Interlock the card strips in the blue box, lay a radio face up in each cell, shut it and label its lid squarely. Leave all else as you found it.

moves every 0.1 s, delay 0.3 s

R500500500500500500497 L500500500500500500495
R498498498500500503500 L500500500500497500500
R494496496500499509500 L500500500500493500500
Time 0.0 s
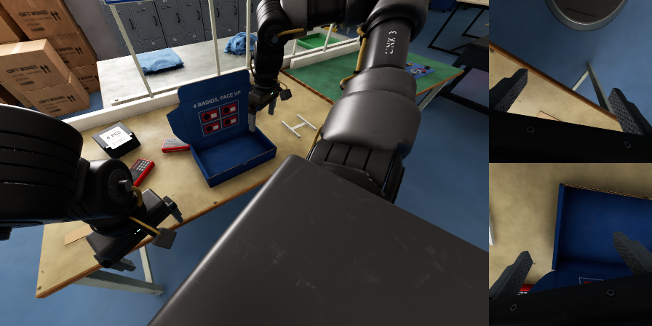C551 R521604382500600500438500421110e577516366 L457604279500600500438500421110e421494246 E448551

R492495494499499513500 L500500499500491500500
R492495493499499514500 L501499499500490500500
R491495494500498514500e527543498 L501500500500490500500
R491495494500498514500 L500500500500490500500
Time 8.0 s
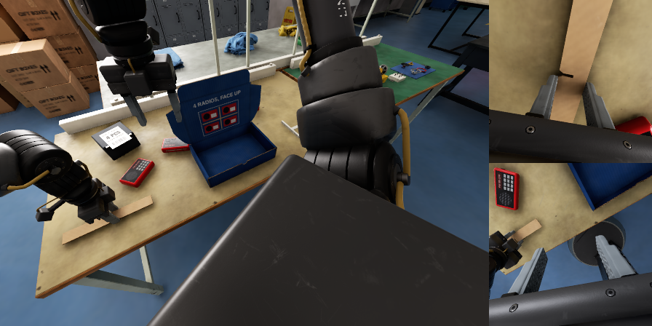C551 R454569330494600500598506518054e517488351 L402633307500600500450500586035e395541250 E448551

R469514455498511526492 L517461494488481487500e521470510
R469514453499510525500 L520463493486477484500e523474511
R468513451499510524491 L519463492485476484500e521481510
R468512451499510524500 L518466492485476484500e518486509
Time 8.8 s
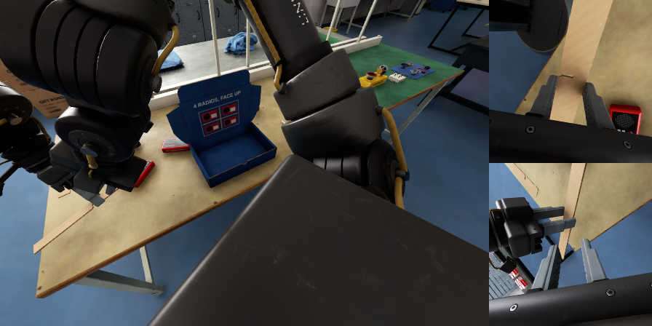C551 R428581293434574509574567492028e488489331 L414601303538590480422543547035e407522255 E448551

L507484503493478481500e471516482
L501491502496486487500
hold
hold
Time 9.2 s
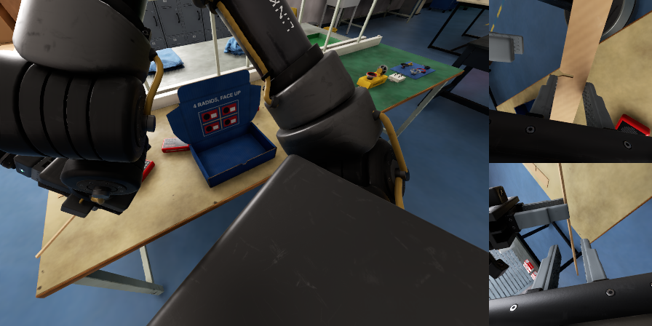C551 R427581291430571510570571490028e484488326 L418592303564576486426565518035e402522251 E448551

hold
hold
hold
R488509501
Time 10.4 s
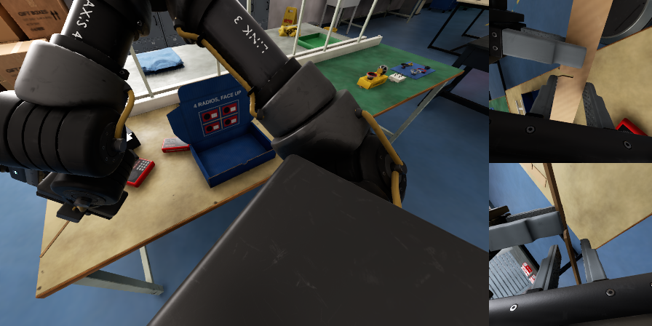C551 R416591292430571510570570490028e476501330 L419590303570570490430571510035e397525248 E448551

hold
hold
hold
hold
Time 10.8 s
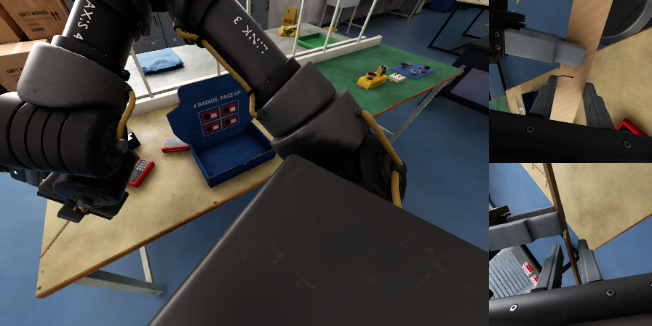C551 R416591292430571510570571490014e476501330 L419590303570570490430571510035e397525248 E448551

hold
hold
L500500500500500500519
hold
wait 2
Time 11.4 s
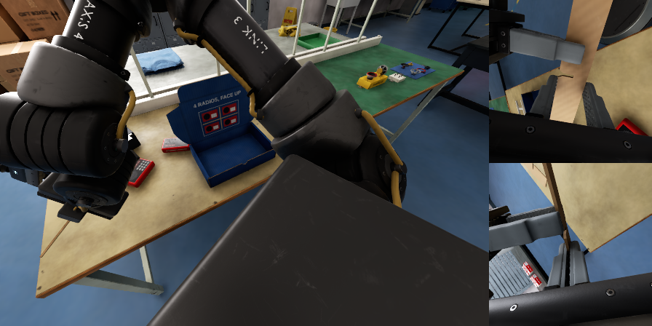C551 R416591292430571510570571490002e476501330 L419590303570570490430571510035e397525248 E448551

hold
hold
L494493501
L480480503
R509497511499504496500 L470475495501502502500
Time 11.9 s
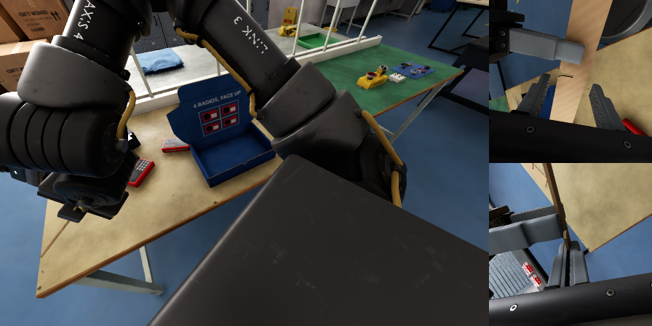C551 R416591292430571510570571490002e476501330 L419590303570570490430571510054e397525248 E448551

R524492531496512490500 L467483480504507506500
R536489545493517486500e542480528 L468497465506511510505
R540488549492519485500 L471507455508514512500
R542488550492520484500 L472513448509516514507
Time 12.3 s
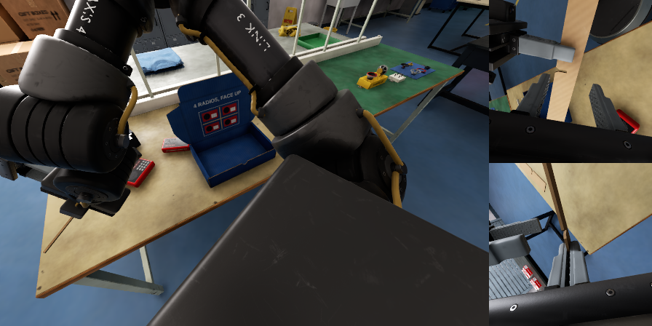C551 R421589298435575513573566483002e481498334 L408583300567573488428568515054e401517248 E448551

R542490550493520483500 L472515447509517514500
R542493549493520483500e543496524 L471514447509517514500
R544496550492521483500e540499522 L472514448509517514500e479489450
R545501549492519484500e539506524 L472514448508517515504e476499447
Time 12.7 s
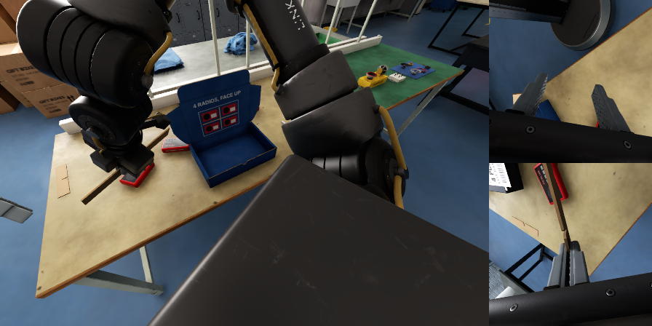C551 R437585319458589519577546456002e500493347 L396588280549586486423551539061e392508230 E448551

R545507548492515488500e540513526 L471514448508517515500e478502445
R543513545493512491500 L471513450508517514500e484500444
R543518544493512493500 L472513449508517514500e485505440
R542523541494511494500 L473512450509516514505
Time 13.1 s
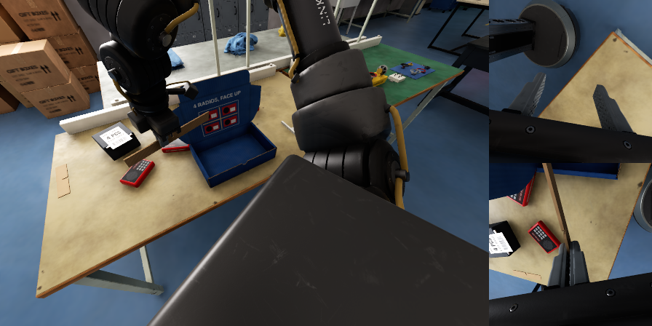C551 R456585339482597515570523432002e518495357 L384594258527596488428528563065e382505207 E448551

R542526540494510494500 L472513450509516514500
R541527538494510494500 L478510461506513511500
R541527538493510494500e533526515 L490505481503507506500
R533522531495508496500e525519509 L498500496
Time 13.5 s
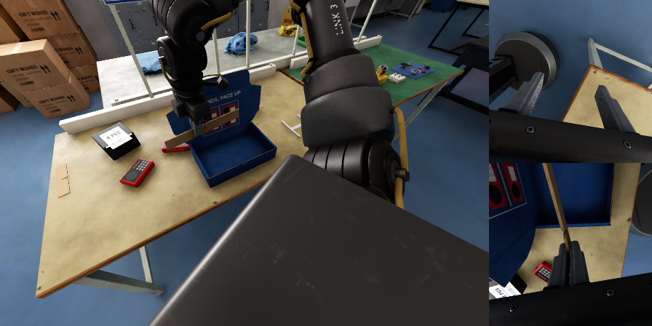C551 R474594357493600507560510420002e534506368 L372599237505600498442505581070e377508180 E448551

R517512517498504498500
R504503504500501499500 L500500501499499500500
hold
hold
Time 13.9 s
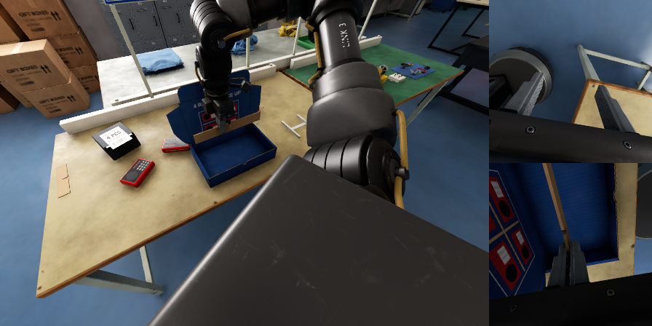C552 R486603368499600500551500414002e545514372 L369600231500600500447500585070e377509173 E448551

hold
L501499501
R500500501
L500499500
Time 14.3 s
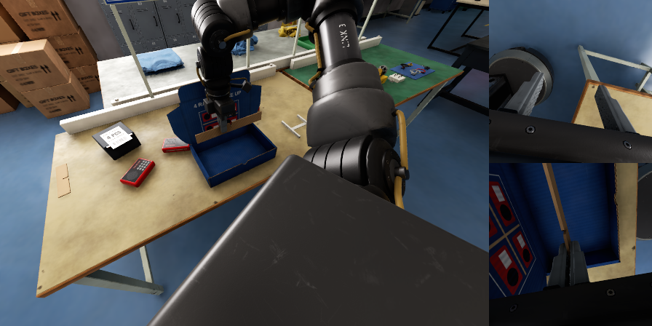C551 R487603369500600500551500414002e545514373 L369601232500600500447500585070e377509175 E448551

hold
R500500500
hold
R501503500
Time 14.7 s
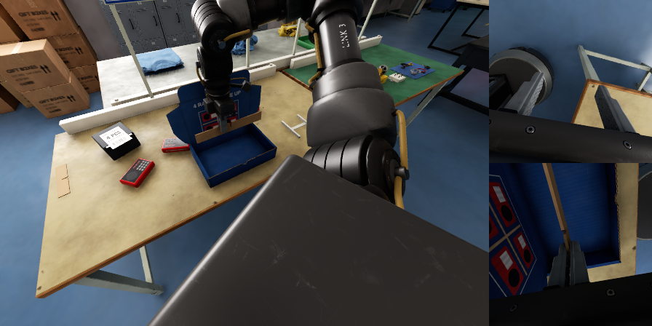C551 R486603369500600500551500414002e545514372 L369600232500600500447500584070e377509175 E448551

R502519498
R503537496e497529512
R503547497e495534513
R502548498e495536512
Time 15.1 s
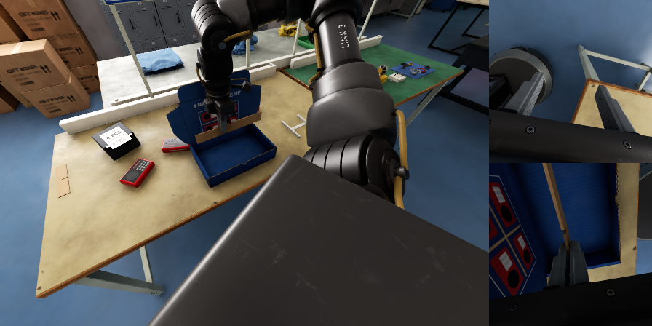C551 R487606369500600500551500414002e544516373 L369600232500600500447500584070e377509175 E448551

R501547499e494535510
R501545499e495536509
R500535499e498531507
R500522500
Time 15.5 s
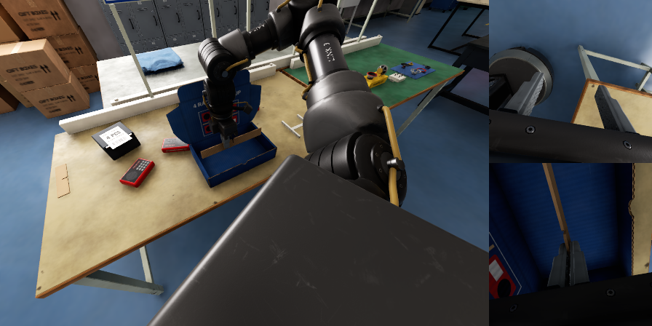C551 R488625367500600500551500414002e542530378 L369600232500600500447500584070e377509174 E448551

R500510500
hold
hold
hold
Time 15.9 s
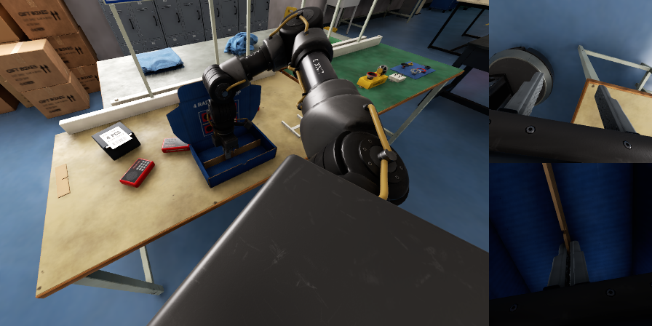C551 R488636367500600500551500414002e540539380 L369600232500600500447500584070e377509174 E448551

R500501500500500500513
hold
hold
hold
R500497500 L500496500
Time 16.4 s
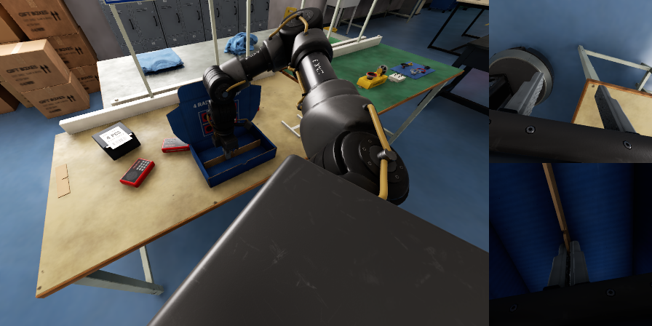C551 R488636367500600500551500414002e540539380 L369600232500600500447500584070e377509175 E448551

R500485500 L502475499
R501472500 L504451499
R501457499 L505437500e522466494
R502447498500500500540 L505437499e525465497
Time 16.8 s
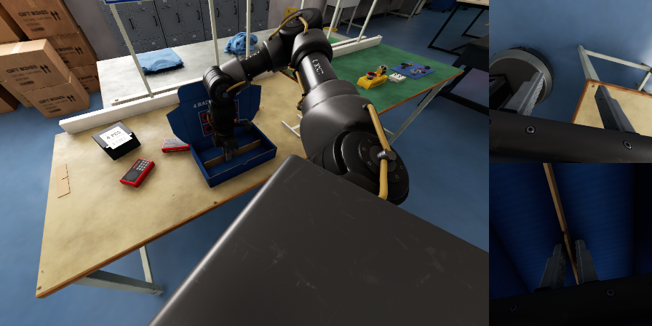C551 R488636367500600500551500414015e541538380 L369599232500600500446500584070e379507174 E448551

R500440499500500500540e509464490 L504438499e528464500
R500443500499500499540e508460488 L501439500e533462504
R499462501500500499540e504472491 L496438500e534463511
R500485501500500500532e501489496 L493442501e533467517
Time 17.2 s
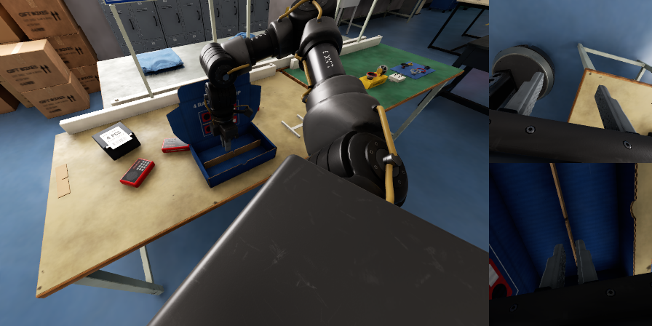C551 R488617367499600500551501414016e545527377 L371573232500600500447500585070e388493172 E448551

L495464502e522480513
hold
hold
hold
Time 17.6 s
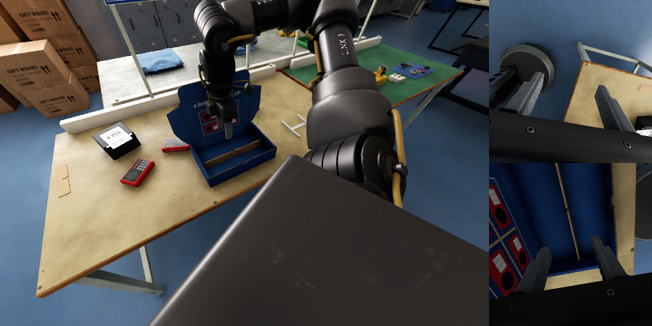C551 R488604367499600500551501414062e547520375 L369549232500600500446499584070e401480177 E448551

hold
hold
hold
L500500501
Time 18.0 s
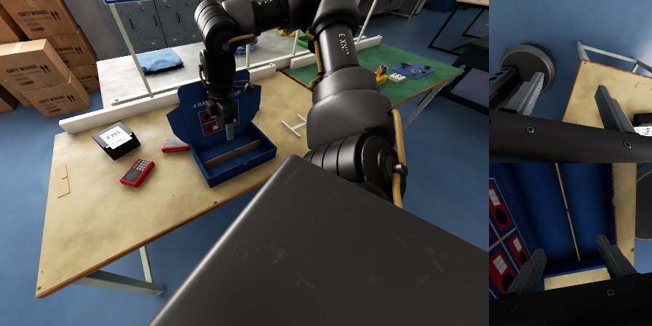C551 R488604367499600500551500414070e547520375 L369548232500600500446500584070e402479177 E448551

hold
hold
hold
R500500500 L500500499
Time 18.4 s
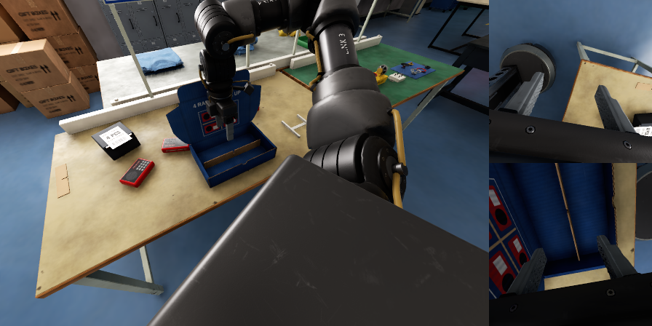C551 R488604367499600500551500414070e547520375 L369548232500600500447500584070e402479177 E448551

hold
hold
hold
R500500499
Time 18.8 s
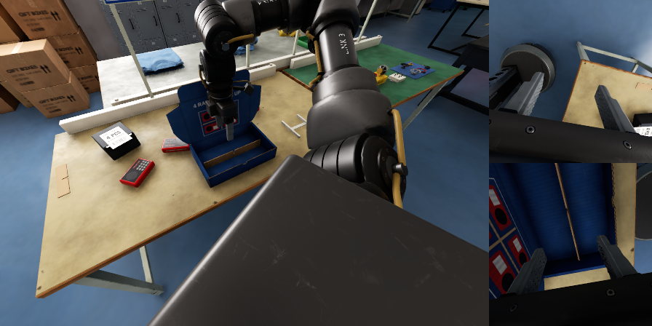C551 R488604367499600500551500414070e547520375 L369548232500600500447500584070e401480177 E448551

L500500500
B500500498
B500500492
B500500483
B500500473
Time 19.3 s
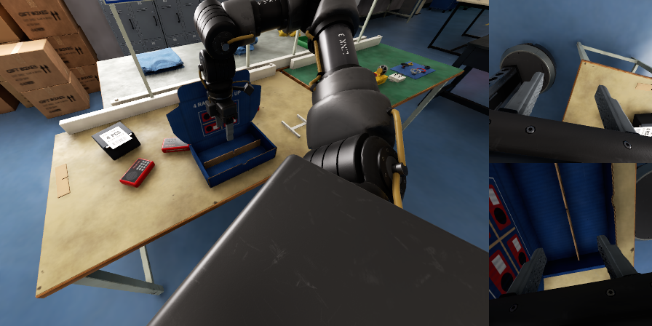C551 R488604367499600500551500414070e547520375 L369548232500600500447500584070e401480177 E448551

R502500501 B500500464
B500500456
L501500501 B500500449
B500500442
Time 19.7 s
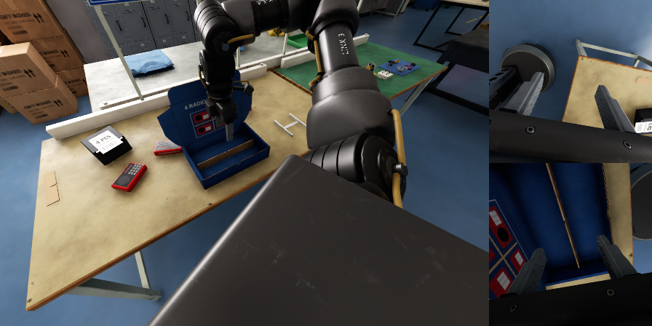C551 R488604367500600500551500414070e547520375 L369548232500600500447500584070e402480177 E448551

L500500501 B500500435
R501500501 B500500431
L501499501 B500500426
R501500500 L501499500500501500500 B500500423
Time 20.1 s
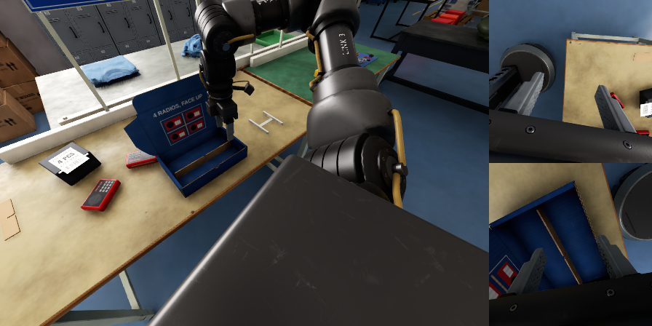C551 R488604367500600500551500414070e547520375 L369548232500600500447500584070e402480177 E448551

B500500420
L500500500 B500500418
B500500418
B500500419
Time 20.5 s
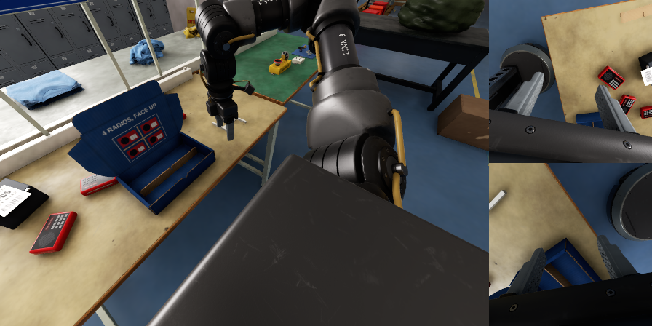C551 R488604367499600500551500414070e543520376 L369548232500600500447500585070e403480174 E448551

B500500420
B500500422
B500500425
B500500430
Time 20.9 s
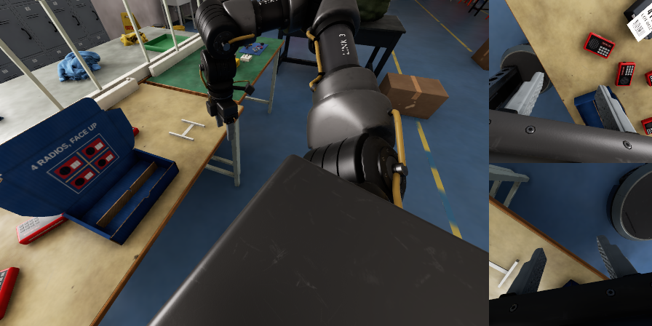C551 R488604367499600500551500414070e543520375 L369548232500600500447500585070e403480174 E448551

L500500499 B500500435
B500500443
L500500498 B500500449
B500500456
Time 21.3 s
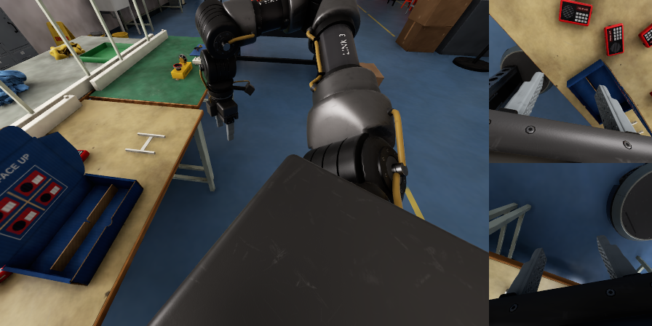C551 R488604367499600500551500414070e544520375 L369548232500600500447500585070e402480175 E448551

B500500464
R499500499 B500500472
L500500499 B500500482
L499500498500499500500 B500500491
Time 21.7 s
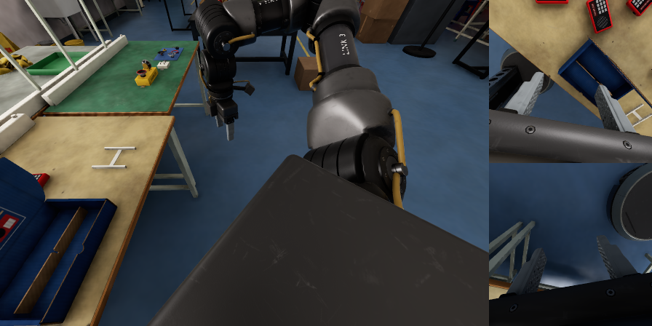C551 R488604367499600500551500414070e545520375 L369548232500600500447500585070e402480176 E448551

R498499499 B503500498
B511500500
B522500500
B533500500
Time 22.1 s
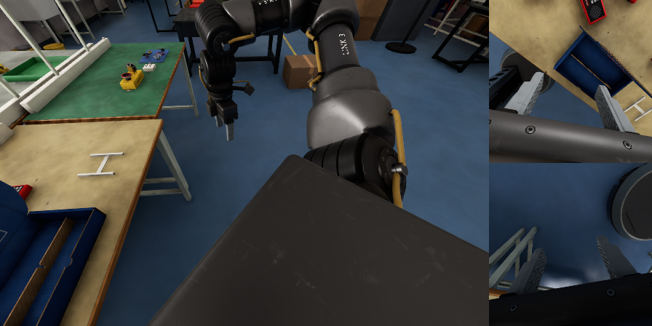C551 R488604367499600500551500414070e546520375 L369548232500600500447500585070e401480177 E448551

R498502503 B543500500
B551500500
B557500500
B562500500
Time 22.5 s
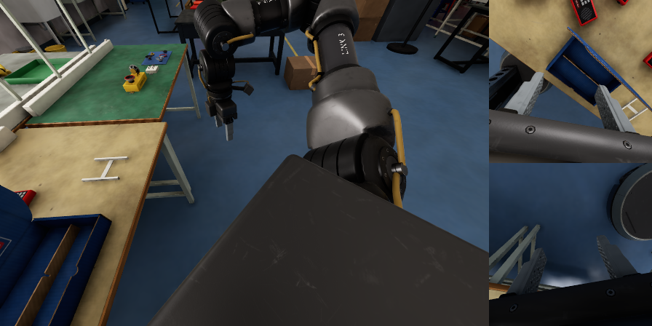C551 R487604367499600500551501414070e546520375 L369548232500600500446500584070e401480177 E448551

B566500500
L499501501 B566500499
B566500499
B564500499
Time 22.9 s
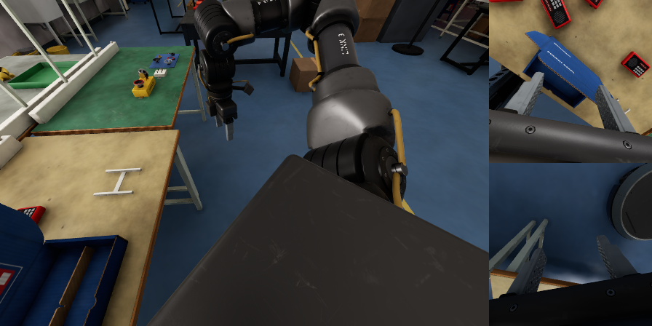C551 R488604367499600500551501414070e549520373 L369548232500600500446500584070e404480175 E448551

B560500500
B553500500
B546500500
B536500499
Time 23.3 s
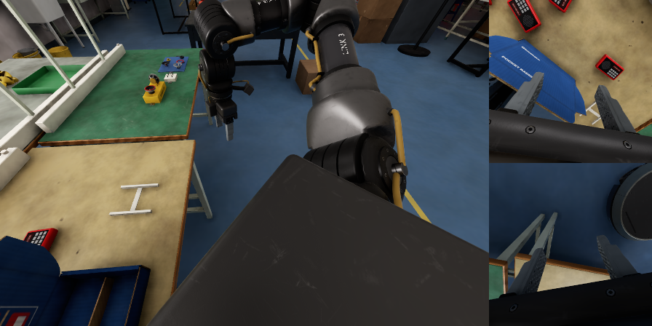C551 R488604367500600500551500414070e549520373 L369548232500600500447500585070e404480175 E448551

B526500499
B515500500
B505500502
B500500509
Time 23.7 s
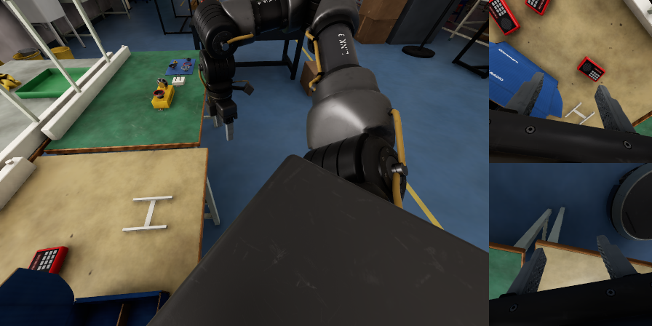C552 R488604367500600500551500414070e548520373 L369548232500600499447501585070e403480176 E448551

B499500521
B500500534
R497500499 L498501499 B500500545
B500500554
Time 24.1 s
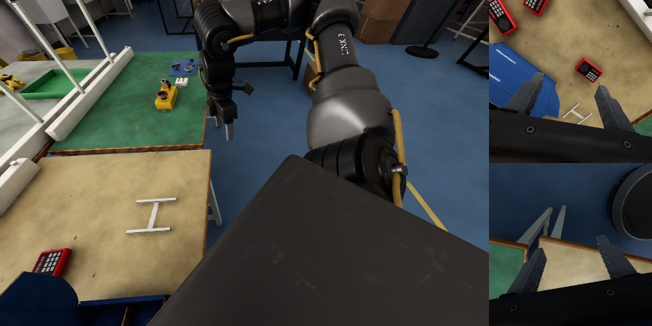C551 R488604367499600500551500414070e546520375 L369547232500600500447500584070e401480177 E448551

L500500498 B500500563
L501499498 B500500570
B500500574
R499500500 L499500499 B500500576
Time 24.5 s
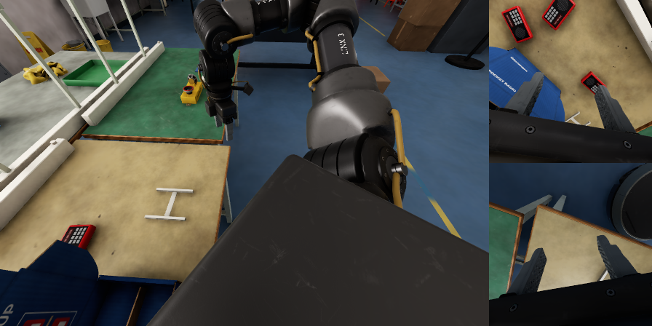C551 R488604367499600500551500414070e550520374 L369548232500600500447500585070e401480179 E448551

B500500579
L500500499 B500500577
B500500573
B500500567
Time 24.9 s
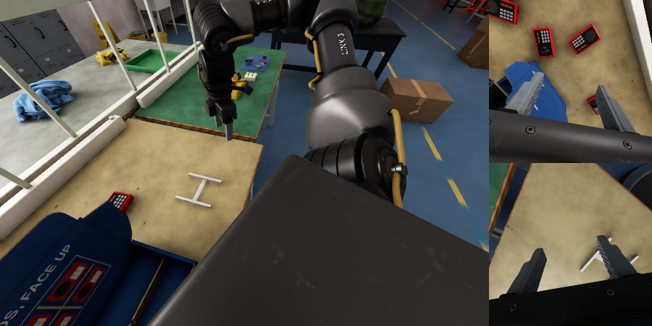C551 R487604367499600500551500414070e546520374 L369548231500600500447500584070e402480176 E448551

B500500561
B500500552
R501500500 L501500501 B500500542
B500500531
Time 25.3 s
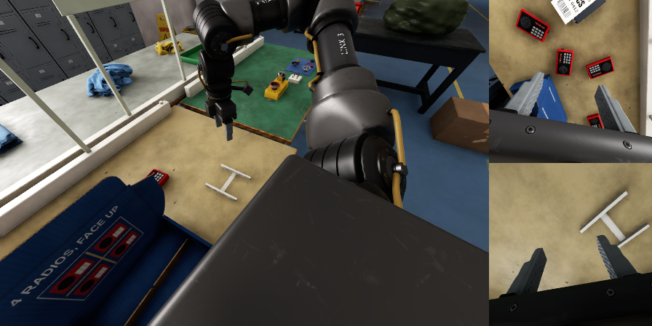C551 R487604367500600500551500414070e550520374 L369548231500600500447500584070e400480179 E448551

L501499501 B500500519
R502500501 L501499502
hold
hold
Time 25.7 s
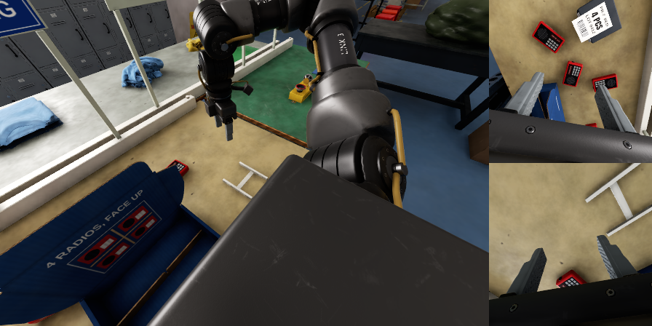C551 R487604367500600500551500414070e546520375 L369548231500600500447500585070e402480177 E448551

L500500501
hold
hold
hold
